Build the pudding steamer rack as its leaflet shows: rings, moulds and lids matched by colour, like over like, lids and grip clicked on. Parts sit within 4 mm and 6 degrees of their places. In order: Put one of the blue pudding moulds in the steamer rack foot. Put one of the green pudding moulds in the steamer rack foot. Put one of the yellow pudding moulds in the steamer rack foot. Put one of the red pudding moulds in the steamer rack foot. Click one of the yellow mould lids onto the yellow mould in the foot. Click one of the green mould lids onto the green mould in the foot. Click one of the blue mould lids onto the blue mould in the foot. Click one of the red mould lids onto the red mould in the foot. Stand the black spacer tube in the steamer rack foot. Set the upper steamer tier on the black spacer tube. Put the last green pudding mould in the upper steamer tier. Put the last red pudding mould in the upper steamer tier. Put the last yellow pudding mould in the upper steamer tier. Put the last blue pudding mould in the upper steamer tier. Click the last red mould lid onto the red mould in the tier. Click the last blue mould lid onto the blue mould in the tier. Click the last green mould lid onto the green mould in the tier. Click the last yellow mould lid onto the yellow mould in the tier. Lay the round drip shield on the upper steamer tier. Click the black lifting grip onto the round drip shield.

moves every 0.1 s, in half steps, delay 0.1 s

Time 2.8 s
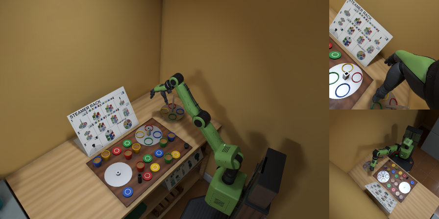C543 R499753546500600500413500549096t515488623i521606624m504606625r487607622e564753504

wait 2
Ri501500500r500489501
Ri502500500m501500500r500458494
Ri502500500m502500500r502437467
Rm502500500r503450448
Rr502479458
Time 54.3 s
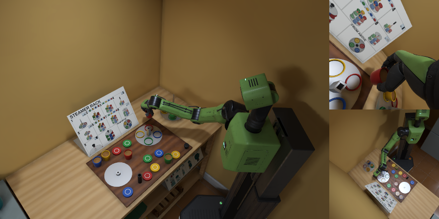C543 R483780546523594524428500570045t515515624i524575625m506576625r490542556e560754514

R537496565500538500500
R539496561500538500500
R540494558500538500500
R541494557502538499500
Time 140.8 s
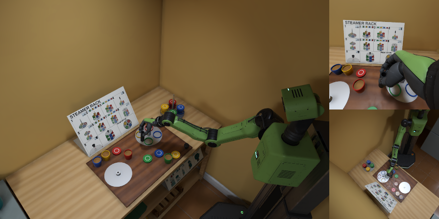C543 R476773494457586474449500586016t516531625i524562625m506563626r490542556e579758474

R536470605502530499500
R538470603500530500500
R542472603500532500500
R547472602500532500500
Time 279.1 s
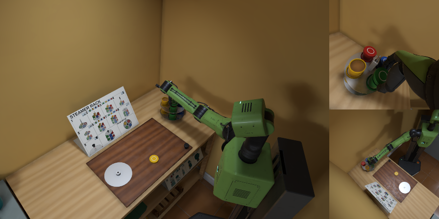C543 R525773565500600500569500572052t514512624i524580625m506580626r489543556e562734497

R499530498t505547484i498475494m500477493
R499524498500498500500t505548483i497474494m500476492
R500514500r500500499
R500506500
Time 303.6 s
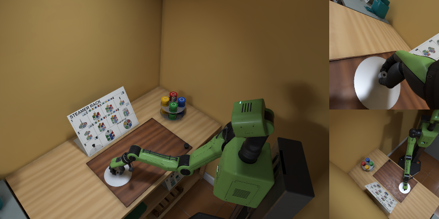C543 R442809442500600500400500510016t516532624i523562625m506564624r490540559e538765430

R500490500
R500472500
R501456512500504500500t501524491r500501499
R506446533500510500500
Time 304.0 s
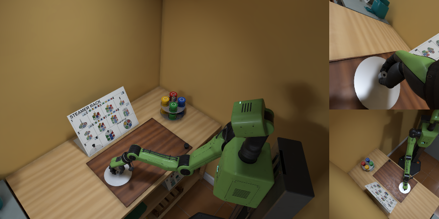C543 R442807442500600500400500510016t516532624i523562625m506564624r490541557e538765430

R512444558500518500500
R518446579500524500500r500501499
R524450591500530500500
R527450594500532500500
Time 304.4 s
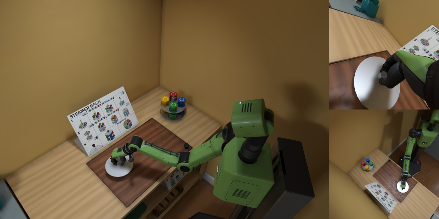C543 R444796453500600500402500521016t515532624i523562625m506564625r490542556e538764436

R531450594500532500500
R533448593500534500500
R536450590500534500500
R538450586502532499500
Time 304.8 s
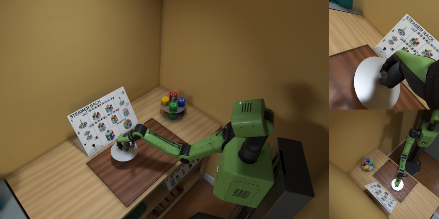C543 R450785473500600500410500544016t515532624i523562625m506564625r490543556e540762448

R536460573502528499500
R528470552500522500500
R517482530500514500500
R507490513
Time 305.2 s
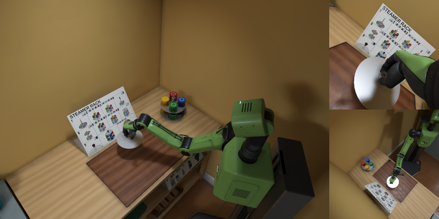C543 R456777488500600500421500561016t515532624i523562625m506564625r490543556e541760458

hold
hold
B500500498
B500500490
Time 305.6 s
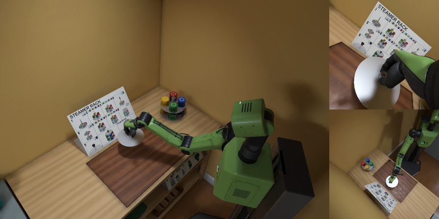C543 R457776489500600500423500563016t515532624i523562625m506564625r490543556e542759459

B500500474
R504498502 B500500456
B500500442
R504498502 B500500435
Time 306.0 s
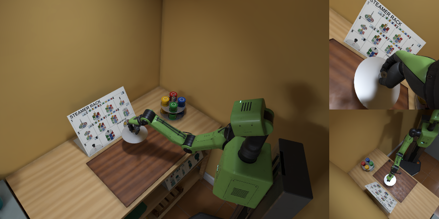C543 R465776498500600500427500568016t515532624i523562625m506564625r490543556e547759463

B500500435
R499498498500500500500 B500500440
R499498498 B500500452
B500500467
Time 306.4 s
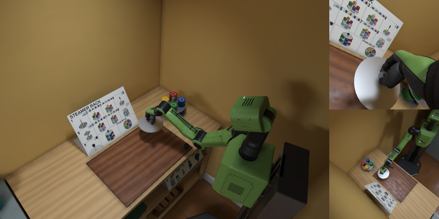C543 R489776520500600500441500581016t515532624i523562625m506564625r490543556e563759470

R499498498
R496498498t500524491i499488496
hold
hold
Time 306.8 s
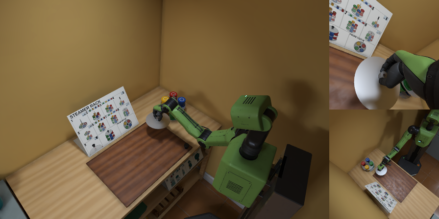C543 R497776526500600500446500584016t515532624i523562625m506564625r490543556e569759471

hold
hold
hold
Rt503524490i498490496
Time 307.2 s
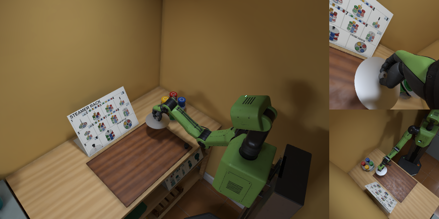C543 R497776526500600500446500584016t513532624i524561625m506564625r490543556e568759471

hold
hold
R501482502
R502466506500504500500
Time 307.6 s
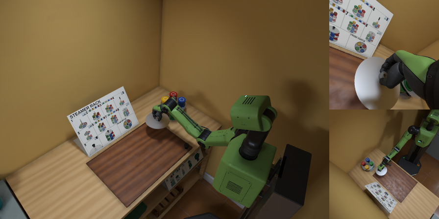C543 R497776526500600500446500584016t513532623i524561624m506564625r490543556e568759471

R509456533500512500500
R519458560500520500500t504524491
R528462583500526500500
R537470592500528500500
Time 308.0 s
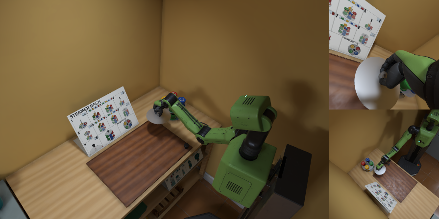C543 R499769533500600500452500588016t514532623i524561624m506564625r490543556e567754477

R541472594500526500500
R544470591502526499500
R549470591502524499500
R553472590502522499500
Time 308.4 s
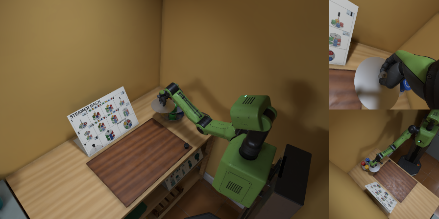C543 R506763552500600500470500595016t514532623i524561624m506564625r490543556e567744487

R556474588501522502500
R558474584501520502500
R558482577502516499500
R554492567502512499500
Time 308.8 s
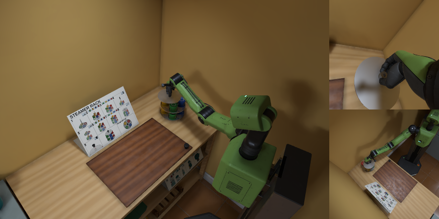C543 R517758571500600499486501599016t514532623i524561624m506564625r490543556e569733495

R535514541
R515526517
R503522500502502499500
hold
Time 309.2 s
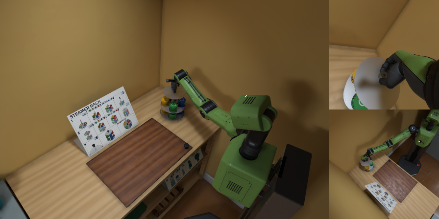C543 R525760581500600500491500600016t514532623i524561624m506564625r490543556e570728498

hold
R502496499500500500500
hold
hold
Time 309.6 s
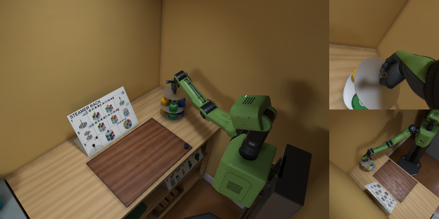C543 R525761580500600500492500600016t514532623i524561624m506564625r490543556e571729498

Rt504524491m500486494
hold
hold
hold
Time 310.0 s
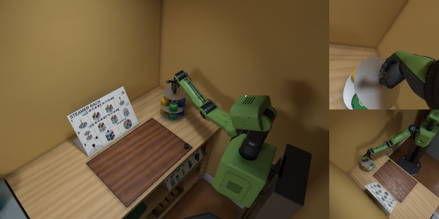C543 R525761581500600500492500600016t515532623i524561625m506564625r490543556e571728498

hold
R499498498
hold
R499498498
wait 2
R498506497
R496514495
R496520495
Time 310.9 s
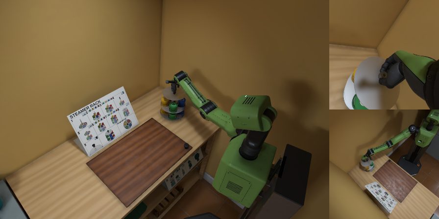C543 R524762580500600500492500600016t515532623i524561625m506564625r490543556e571729498

R499518498
R500512500
hold
hold
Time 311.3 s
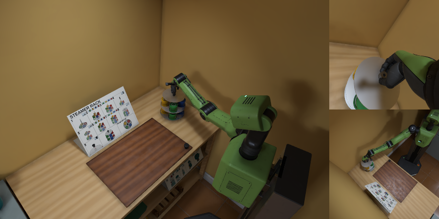C543 R524765580500600500492500600016t515532623i524561625m506564625r490543556e571730497

hold
R500508497
R500520497
R499526498
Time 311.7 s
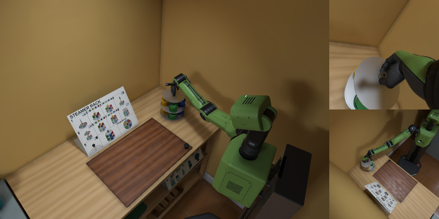C543 R524767580500600500492500600016t515532623i524561625m506564625r490543556e571731497

R499524498500498500500t502518494i498492497m499489495
R499514498t501506498i499497499m500496498
Rt500499500i500501500m500501500
Rt500498500i500502500m501502500
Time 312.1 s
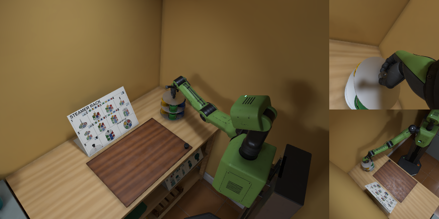C543 R524771580500600500491500600017t516531624i524562625m506564625r490543556e571732497

Rt500497500i500503500m500503500
R500500500t500496500i500504500m500504500
Rt500494500i500506500m500506500r500498504
Rm500503501r500497506
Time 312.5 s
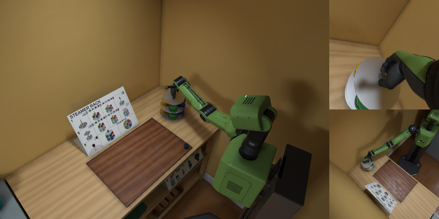C543 R524771580500600500491500600025t515527624i524566625m506568625r490543556e571732496

Rt500497501i500503501r500498508
hold
Rr500500504
hold
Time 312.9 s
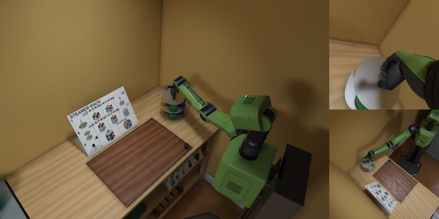C543 R524771580500600500491500600033t515523625i524570626m506571626r490540564e571732497

hold
R500482500r500500501
R499462496500502500500i500501500m500501500
R502448479500504500500
R504452458500508500500t500499500
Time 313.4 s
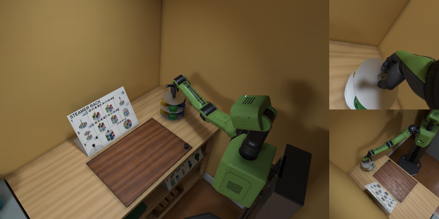C543 R524767580500600500491500600033t515523625i524571626m506571626r490540566e571731497

R506476436500510500500
R508504420500510500500i499501500m500501500
R512524407499508498500t500499500
R514530401499506498500t500498500i500501500m500501500
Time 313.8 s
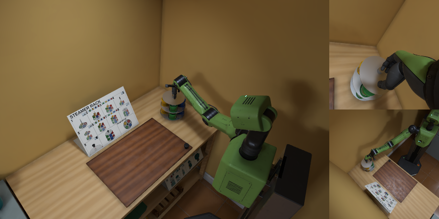C543 R525762568500600501497499600035t515522625i524572626m506572626r490540566e576740494

R517532394i500501500
R519532390i500502500m500501500
R520534391497498500500
R523534392497494500500t500499500m500502500
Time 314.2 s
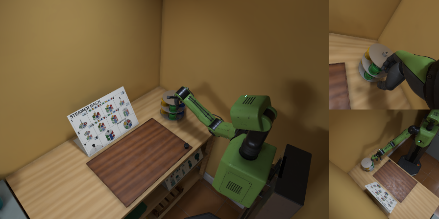C543 R530768546500600501500499600037t515520625i524573626m506573626r490540566e587753486

R526534392497490500500
R528534393497486500500t500498500i500501500
R531534393497482500500
R534536394497478500500t500498500i500502500m500501500
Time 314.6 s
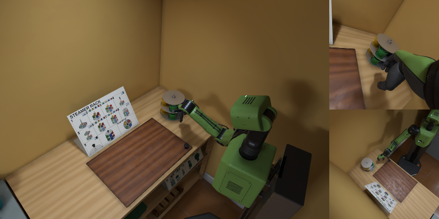C543 R536774524500600501493499600040t515519625i523574626m506575626r490540566e598763477

R537536394499476498500
R537540401497472500500m500501500
R531558420498470501500
R520576443498470501500
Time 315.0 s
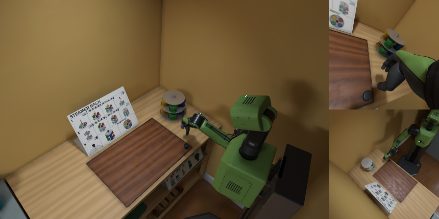C543 R544782503500600501476499597043t515518625i524576626m506576626r490540566e613769465

R510570470497478500500
R502552489499486498500
R498528497
hold
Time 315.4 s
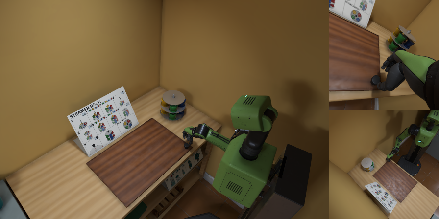C543 R547795496500600500461500592043t515518625i523576626m506576626r490540566e625771456

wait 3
R500500500500500500500
hold
hold
R499512498500496500500
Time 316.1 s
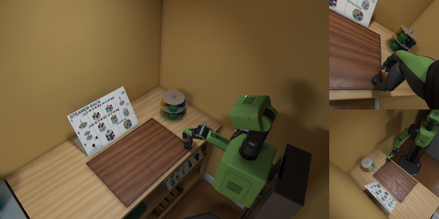C543 R547796496500600500460500592043t515518625i523576626m506576626r490540566e625771455

R499526498500494500500
R500538500500492500500
R498538501501492502500
R500532500500492500500
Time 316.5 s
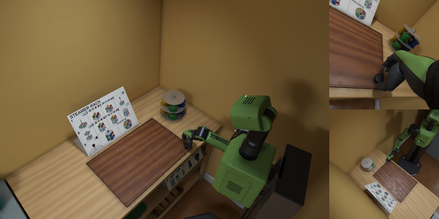C543 R547801496500600500456500590043t515518625i523576626m506576626r490540566e627771454

R499524498500494500500
R499512498
R500504500
hold
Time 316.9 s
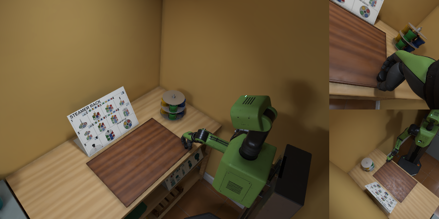C543 R547806496500600500453500588043t515518625i523576626m506576626r490540566e628771452

Rt500505500i500495500m500495500
Rt500513500i500487500m500487500
Ri500487500m500487500
Rt500512499i500488499m500488499
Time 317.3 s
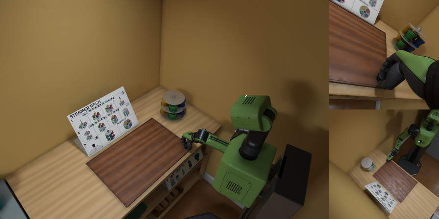C543 R547806496500600500453500588028t515525625i524568626m506568626r490540566e628771452

Rt501505498i500497499m500497498
Rt501513496i499496498m500495497r500500498
Rt502520494i498494497m499493496r500500497
Rt502520494i498492497m499491496r500500497
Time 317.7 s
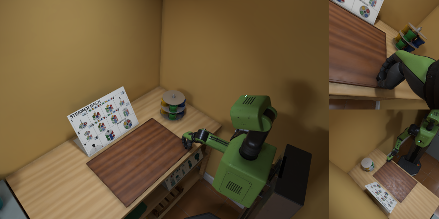C543 R547806496500600500453500588026t515525624i524566626m507567626r490540565e628771452

Rt502518495r500500497
Rr500500497
Ri499491498r500500497
hold
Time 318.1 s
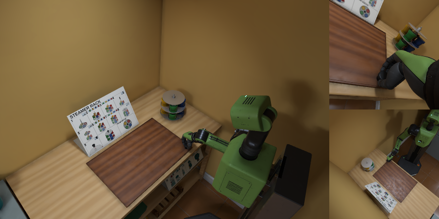C543 R547806496500600500453500588026t515526624i523566625m506567626r490540561e628771452

Rr500501497
R500496500
R500482500500504500500
R500464500500508500500t501518495r500501498
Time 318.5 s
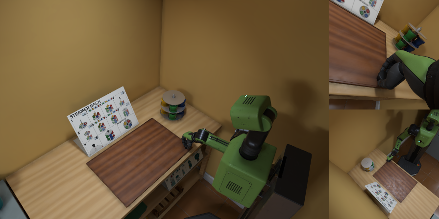C543 R547805496500600500453500588026t515526624i524566626m506567626r490541558e628771452

R500444500500512500500
R498426501500516500500
R493412510500522500500r500501499
R488408524500528500500
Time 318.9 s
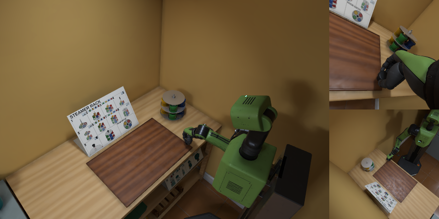C543 R546793496500600500462500593026t515526624i524566626m506567626r490542556e625771456

R478418548499530498500
R470434571499530498500
R464454590499528498500
R466466599500524500500
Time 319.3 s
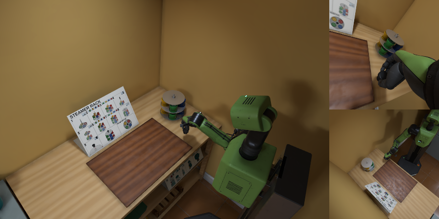C543 R541777507500600500483500598026t515526624i524566626m506567626r490543556e609769467

R467472601502520499500
R470472601503516500500
R472472602503512500500
R475472605503510500500
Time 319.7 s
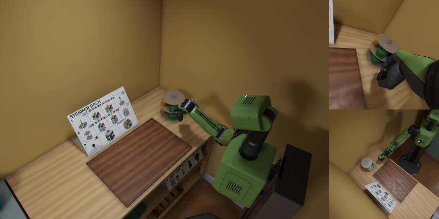C543 R533770531500600500497500600026t515526624i524566626m506567626r490543556e592759481

R478474605
R479474604502504499500
R482474605
R484474603503498500500
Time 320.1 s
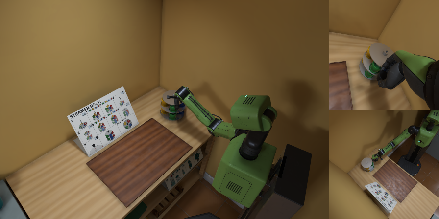C543 R528765550501600499501501600026t515526624i524566626m506567626r490543556e584752487

R487476601503494500500
R489478594503492500500
R494480584503490500500
R496484572503490500500
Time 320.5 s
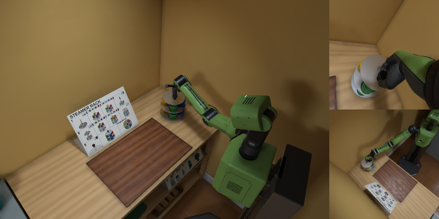C543 R525760570500600499497501600026t515526624i524566626m506567626r490543556e575738495

R496488552503492500500
R497492534503492500500
R499496516
hold
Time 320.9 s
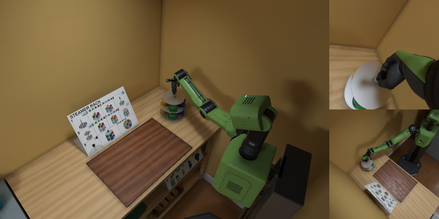C543 R525758580500600499491501600026t515526624i524566626m506567626r490543556e570728498

R500500500t500517495
hold
hold
hold
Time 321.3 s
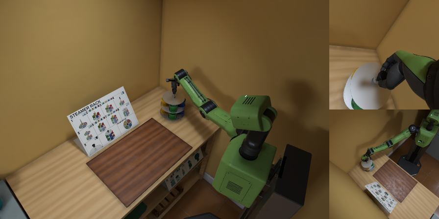C543 R525758580500600500491500600026t514526624i524566626m506567626r490543556e570728498

hold
R500510500t503529490i498486495m500486494r500500501
R498520501t506542481i497478492m500479490
R498526501t506544479i497477491m499478489
R500522500
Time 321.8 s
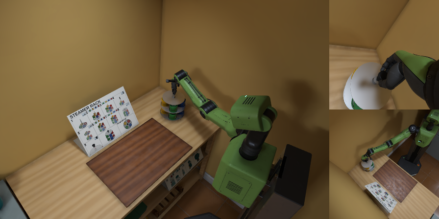C543 R525760580500600500491500600025t514526624i524565625m507567625r490543556e570728498

R500514500m499477489r500500499
hold
hold
hold
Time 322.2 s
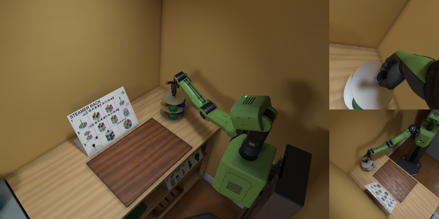C543 R525763580500600500491500600024t513526624i525564625m509566625r490543556e570729498

R500510500t509544479m495478490
R500518500
R500524500
R500530500t511544478m497477489
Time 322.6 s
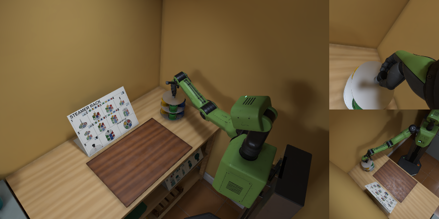C543 R524763580500600501491499600024t512526624i525564625m508567625r490543556e571729498

hold
R501530502
Rt509543479
hold
R501528502
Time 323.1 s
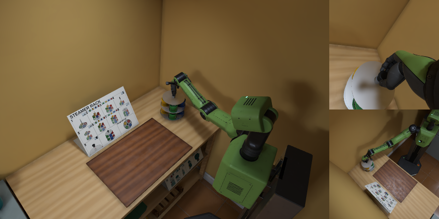C543 R524763580499600501491499600023t511527624i525564625m507567625r490543556e570729498

R501520502
R501510502
R501500502
R503492500
R503492500
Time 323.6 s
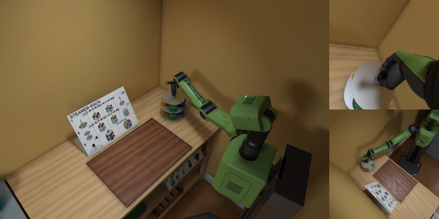C543 R524763580500600500491500600024t511527624i525564625m507567625r490543556e570729498

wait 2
R502496499
R502498499t506534487i497484495m498483493
Rt502512497i499494498m499494498
Rt500499500i500501500m500501500
R503500500t500498500i500502500m501502500
